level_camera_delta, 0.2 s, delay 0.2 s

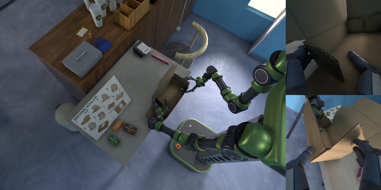R 412 1311 640, -96 12 -25, -25 -78 58, 103, tips 0 -61 146, 12 59 147, -12 59 147. L 200 1363 534, 5 12 99, 94 32 -9, 83, tips 0 47 146, 12 -55 146, -12 -51 147. Base. Camera 2170, 3 92 39, 100 -4 0

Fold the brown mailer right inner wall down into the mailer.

R496499501502500498485t500504501i500500500m500499500 L501511499499499504503t500505500i500504500m500500500 B500500500
